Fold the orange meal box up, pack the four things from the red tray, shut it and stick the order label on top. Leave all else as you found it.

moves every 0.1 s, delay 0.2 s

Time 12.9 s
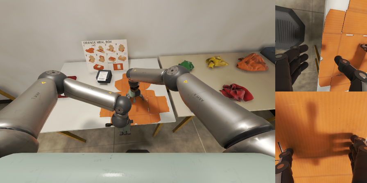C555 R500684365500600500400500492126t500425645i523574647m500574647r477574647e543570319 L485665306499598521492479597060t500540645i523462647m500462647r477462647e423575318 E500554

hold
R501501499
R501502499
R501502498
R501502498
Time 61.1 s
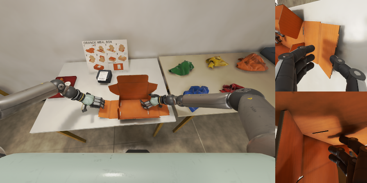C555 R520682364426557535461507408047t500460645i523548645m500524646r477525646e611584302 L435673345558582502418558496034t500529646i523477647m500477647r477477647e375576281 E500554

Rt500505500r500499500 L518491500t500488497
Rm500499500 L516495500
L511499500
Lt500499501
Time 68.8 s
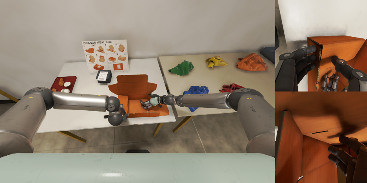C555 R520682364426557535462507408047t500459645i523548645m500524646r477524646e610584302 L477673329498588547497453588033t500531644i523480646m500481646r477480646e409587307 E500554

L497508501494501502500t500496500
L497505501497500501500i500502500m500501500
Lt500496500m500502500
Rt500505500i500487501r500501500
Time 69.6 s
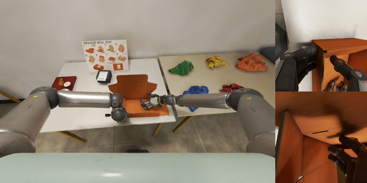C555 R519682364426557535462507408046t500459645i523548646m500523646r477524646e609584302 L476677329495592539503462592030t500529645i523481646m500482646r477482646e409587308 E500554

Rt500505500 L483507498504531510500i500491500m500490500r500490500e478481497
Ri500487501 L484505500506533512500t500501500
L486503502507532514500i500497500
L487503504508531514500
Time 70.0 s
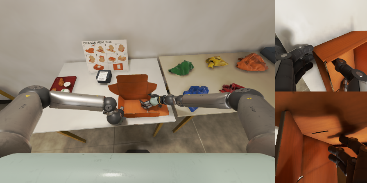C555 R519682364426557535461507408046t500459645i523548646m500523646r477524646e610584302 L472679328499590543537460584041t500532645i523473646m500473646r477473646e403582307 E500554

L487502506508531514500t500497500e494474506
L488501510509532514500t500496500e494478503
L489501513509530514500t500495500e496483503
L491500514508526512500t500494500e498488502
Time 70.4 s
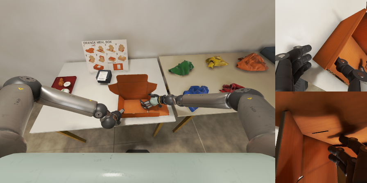C555 R519682364426557535461507408046t500460645i523548646m500523646r477524646e610584302 L468680329504585553578465551047t500535645i523470646m500470646r477470646e400572309 E500554

L492500514507521510500t500493500e497493500
L494500509505512506500e497497499
Lt500492499
Lt500491499
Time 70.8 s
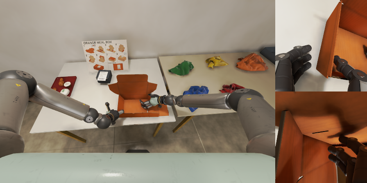C555 R519682364426556536461507408046t500460645i523548646m500523646r477524646e610584302 L466679335513579560597477510048t500535645i523470646m500470646r477470646e399566310 E500554

Lt500491499
Lt500496499i500501500m500501500r500501500
L497502502500500501500t500499499i500505500m500504500r500505500
L498502503500501501500e495503496
L499501504501502500500t500499499m500504500r500505500e494506494
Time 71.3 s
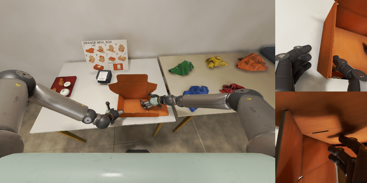C555 R519682364426556536460507408046t500460645i523548646m500523646r477524646e610585302 L466679335513579560597477508047t500535645i523470646m500470646r477470646e399566310 E500554

L499501503501502500500t500499500i500504500m500504500r500505500e495505495
L500501503i500504500m500504500r500504500e496504496
L501500503501501501500t500499500i500504500m500504500r500504500e495505495
L501500503501502501500t500499500i500504500m500504500r500504500e495505495
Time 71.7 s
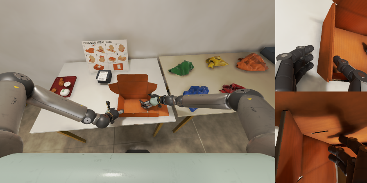C555 R519682364426556536460507408046t500460645i523548646m500523646r477524646e610584302 L466679336515578560597478505044t500537645i523475646m500475646r477476646e397568309 E500554

L501501502501502500500i500504500m500504500r500504500e496504496
L501500502501502500500i500504500m500504500r500504500e496503496
L501500502500502500500i500504500m500504500r500504500e496504495
L502500502500502500500i500504500m500504500r500504500e496505495
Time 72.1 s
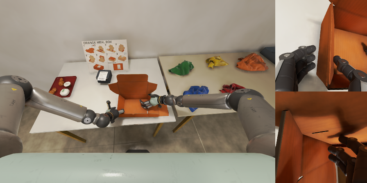C555 R519682364426556536460507408046t500460645i523548646m500523646r477524646e610584302 L467679337516578561598478502040t500537645i523480646m500480646r477481646e395570307 E500554

L501501502i500504500m500504500r500504500e497505496
L501500502501501500500i500504500m500504500r500504500e498504497
Li500504500m500504500r500504500e499501499
Li500504500m500504500r500505500
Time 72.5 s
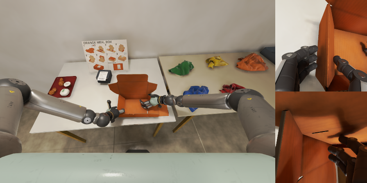C555 R519681364426556536461507408046t500460645i523548646m500523646r477524646e610584302 L467679338517577561598478500035t500537645i523484646m500484646r477485646e393571305 E500554

Li500504500m500504500r500499500
Li500504500m500504500r500499500
Li500504500m500504500
Li500504500m500499500
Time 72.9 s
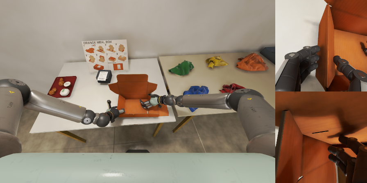C555 R519681364426556536461507408046t500460645i523548646m500523646r477524646e610584302 L467679338518577561598478499031t500537645i523489646m500488646r477486647e393571304 E500554

Li500505500m500499500
Li500502500m500501500r500501500
Lt500492499i500503499m500505499r500505499
Lt500484497i500506497m500508497r500508497
Lt500479495i500509495m500510496r500510496
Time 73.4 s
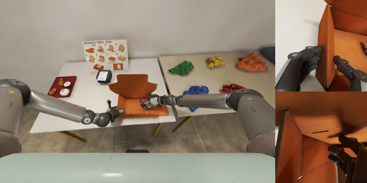C555 R519681364426556536460507408046t500460645i523548646m500523646r477524646e610584302 L467679338518577561598478499031t500537645i523492647m500489647r477486647e393571304 E500554

hold
Lt500482495i500510496m500511496r500511496
Li500510496m500511496r500512496
hold
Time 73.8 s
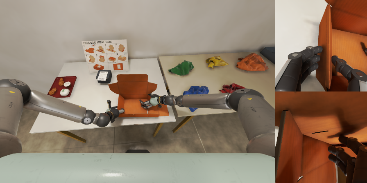C555 R519681363426556536461507408046t500460645i523548646m500523646r477524646e610584302 L467680338517577561598478499022t500531644i523494645m500491646r477488646e393572304 E500554

L501499499
Lr500510496
hold
hold
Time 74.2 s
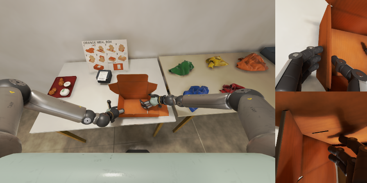C555 R519681363426556536461507408046t500460645i523548646m500523646r477524646e610584302 L467680338517577561598479499020t500531644i523496645m500493646r477490646e393572304 E500554

Lt500474491i500513494m500514494r500514494
Lt500471489i500514493m500516493r500516493
Lt500471489i500515493m500517493r500517493
Lt500472489i500515493
hold
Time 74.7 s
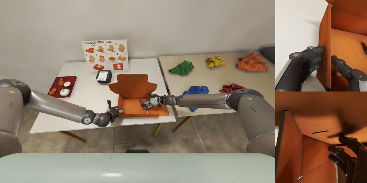C555 R519681363426556536461507408046t500460645i523548646m500523646r477524646e610584302 L467680338517577561598479500018t500529644i523496645m500494646r477490646e393572304 E500554

hold
hold
hold
L503499499
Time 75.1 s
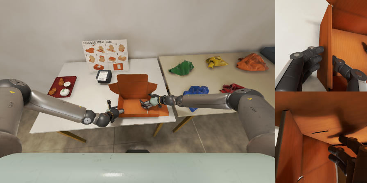C555 R520681363426557536461507408046t500460645i523548646m500523646r477524646e610584302 L467680338517577561598479500016t500528644i523498645m500495646r477492646e393572304 E500554

L503501499
L503503499
L503505499
L503505499
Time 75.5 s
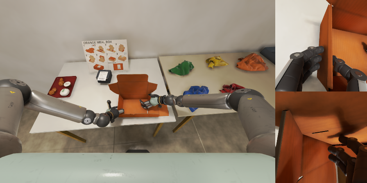C555 R520682364426557536461507408046t500460645i523548646m500523646r477524646e610584302 L467680338517577561598479500015t500528644i523498645m500495645r477492645e394572304 E500554

hold
hold
L504504499t500473489i500511495m500513494r500513495
hold
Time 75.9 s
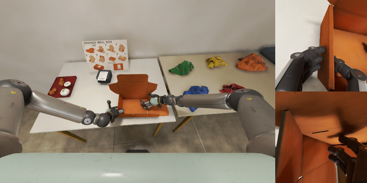C555 R520682364426557536461507408046t500459645i523547646m500523646r477524646e610584302 L467680339517577562598479500013t500527644i523499644m500496645r477493645e394572305 E500554

hold
hold
R506506498502500497500i500489500m500502500r500501500
R508502499501500496500t500501500i500492501m500509501r500509501
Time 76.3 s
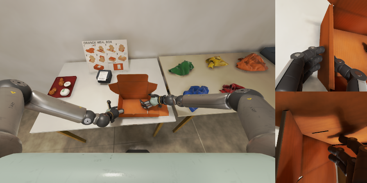C555 R520682364426557536461507408046t500459645i523547646m500523646r477524646e610584302 L467680339517577562598479500013t500527644i523499644m500496645r477493645e394572305 E500554

R509497500501501496500t500496500i500497500m500518500r500517501
R510492501501502497500t500494500m500519500r500518501
R513489503498504496500t500493500i500502500r500513500
R517490504494507495500t500496500 Li500508496m500511495r500510496
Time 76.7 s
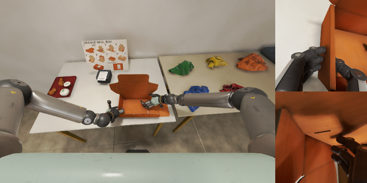C555 R522681363428560536460507409057t500459645i523542647m500534647r477534647e612582301 L467680338517577561598479499011t500527644i523501644m500498644r477495644e394572304 E500554

R520491506492510494500i500501500
R520494505492510495500 L500504498
R512496504495507497500 L500505498
R505499501
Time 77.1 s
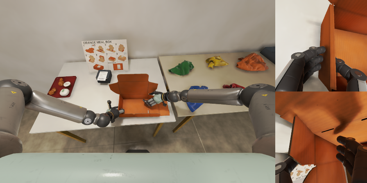C555 R531677366438569538449501414072t500454645i523544647m500544646r477543647e617575301 L467681338517577562598478499011t500527644i523501644m500498644r477495644e394572304 E500554

hold
hold
hold
hold
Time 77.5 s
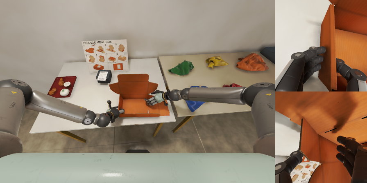C555 R532677366440570539446501416072t500454645i523544646m500544646r477544647e617575301 L467681338517577562598478499010t500527644i523501644m500499644r477496644e394572304 E500554

R500500500
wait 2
Lt500473488i500507497m500509496r500509496
hold
R500500499499501499500t500502500i500498500m500498500r500498500
R503499496493507496500t500505500i500495500m500495500r500495500
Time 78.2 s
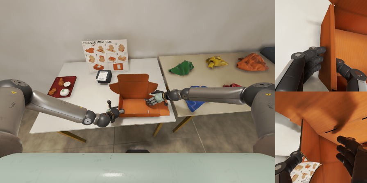C555 R532677366440570539446501416072t500454645i523544646m500544646r477544647e617575301 L467681338517577562598478499010t500526644i523501644m500499644r477496644e394572304 E500554

R505497493486514492500t500509500i500491500m500491500r500491500
R504497489482521488500t500511500i500489500m500489500r500489500e488485515
R500498486480525486500t500512500i500488500m500488500r500488500e478486521
R489501482482527486500t500512500i500488500m500488500r500488500
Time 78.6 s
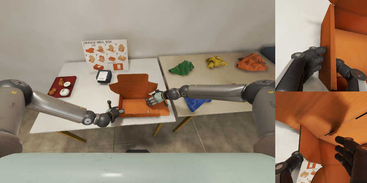C555 R534677364455582535431493428058t500461645i523536647m500536646r477536647e615571304 L467681338517577562598479499010t500526643i523501644m500498644r477496644e394572304 E500554

R478503479486528486500t500499500i500488500m500488500r500488500
R471503480494524490500i500488500m500488500r500488500
R468502484501518493500t500503499i500501500m500501500r500501500
R472502490503507495500t500509498i500503499m500503499r500502499
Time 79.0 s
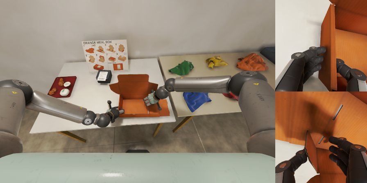C555 R529678357481594530410495458040t500466645i523524647m500524647r477524647e605570311 L467681338517577562598478499010t500526643i523501644m500499644r477496644e394573304 E500554

R476501497502495496500e472500511
R480502501501482495500t500509499i500500499m500500499r500500499
R483503502501471493500i500499500m500499500r500499500
R488504505503465491500
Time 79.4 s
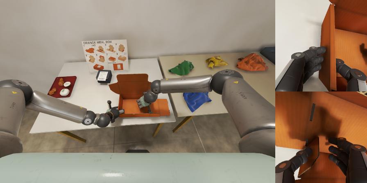C555 R517678355488594533410504456036t500471644i523525646m500525646r477524646e589572317 L467681338517577562598478499009t500526643i523501644m500499644r477496644e394572304 E500554

R492502510506465491500t500503499i500498500m500498500r500498500 Lr500508497
R495501512507470492500t500503500i500498500r500498500
R497501511506476493500i500498500m500498500r500498500e489490505
R499501507504486496500t500502500i500498500e493493503
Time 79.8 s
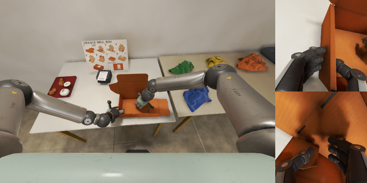C555 R513680358485593532443519420030t500475644i523523646m500523646r477522646e583568320 L467681338517577562598478499009t500526643i523501644m500499644r477496644e394572304 E500554

R500499502501497499500t500502500i500498500m500498500r500498500 L501505497
R505497495497509501500t500502500i500498500m500498500r500498500
R510495491493518503500t500502500i500498500m500498500r500498500
R519492488490522504500t500502500i500498500m500498500r500498500 L500504497
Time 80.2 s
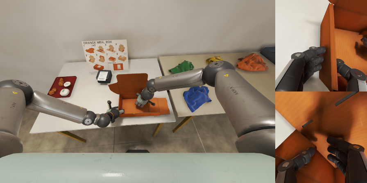C555 R513680360485593533449521416026t500478644i523521646m500521646r477520646e582567321 L468681338517577562598478500009t500526643i523501644m500499644r477496644e395573304 E500554

R525487488489520505500t500502500i500498500m500498500r500498500
R526479490490511504500i500498500m500498500r500498500
R521473493492499503500t500502500m500498500e523478497 Lt500474488r500506498
R504467495493489502500i500498500r500498500e510475501
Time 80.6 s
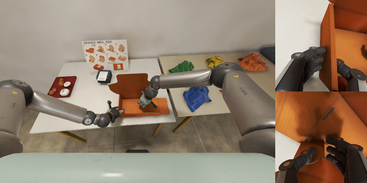C555 R521676355487596524429508430022t500480644i523519646m500520646r477519646e589567319 L468681338517577562598478500009t500525643i523501644m500499644r477496644e394573304 E500554

R485466496495482501500t500498502i500501501m500501501r500500501e495479505
R463474498497477501500t500498501i500502501r500502501e474483511
R449487498498474501500t500501500i500500501m500500501r500499500e457492514
R441492500499472501500t500501500r500499500
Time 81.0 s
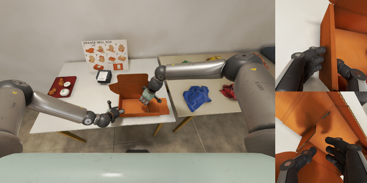C555 R516661353480597511446499416022t500480645i523519646m500519646r477518647e590556320 L467681338517577562598478500009t500525643i523501644m500499644r477496644e394573304 E500554

R442495500500473501500i500499500r500499500
R444496500500476501500t500503499i500498499m500498499r500498499
R448497500501481501500t500499501i500499500m500499500r500501500
R454500501502486501500t500502500i500498500m500498500r500498500
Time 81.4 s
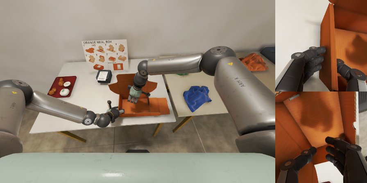C555 R491659353477597501484497401020t500481644i523518647m500518647r477517646e568555324 L468681338517577562598478500009t500525643i523501644m500499644r477496644e394573304 E500554

R460502502502490501500t500504499i500497500m500498500r500498500
R474506502501494500500t500501500i500499500m500499500r500500501
R486509501501497500500r500501500
R496506500t500498501i500501500
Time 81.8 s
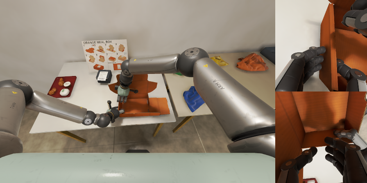C555 R474660354476597499500499400016t500483644i523516646m500517646r477516646e550556323 L468681338517577562598478500009t500525643i523501644m500499644r477496644e395573304 E500554

hold
R502500499
hold
L500505497m500508497
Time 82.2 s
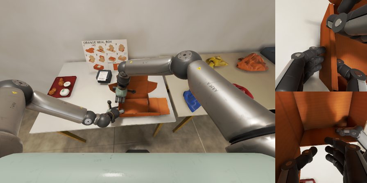C555 R473662354476597499501500400017t500482645i523517646m500517646r477517646e548558323 L468681338517577562598478500009t500525643i523501644m500499644r477496644e394573304 E500554

hold
R502499499 L501504497
hold
hold
